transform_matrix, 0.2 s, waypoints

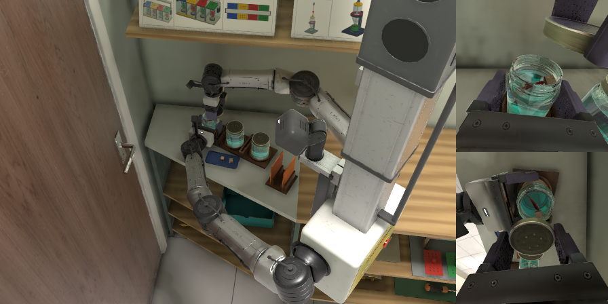R 686 -171 151, -1 0 -100, 38 -92 0, 64. L 714 -167 62, 30 -95 -8, -95 -30 -1, 77. Base. Camera -199 741 1540, 41 -45 -79, -77 -64 -3
right matrix: 0.923 0.384 -0.006 0.686 0.384 -0.923 0.001 -0.171 -0.005 -0.003 -1.000 0.151; gripper: 0.064
left matrix: 0.019 -0.953 0.302 0.714 -0.081 -0.302 -0.950 -0.167 0.997 -0.006 -0.083 0.062; gripper: 0.077
base: 0.000 0.000 0.000

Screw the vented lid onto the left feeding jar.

right matrix: 0.923 0.384 0.003 0.711 0.384 -0.923 -0.002 -0.171 0.002 0.003 -1.000 0.138; gripper: 0.054
left matrix: 0.025 -0.953 0.302 0.714 -0.082 -0.303 -0.949 -0.166 0.996 -0.001 -0.086 0.061; gripper: 0.042
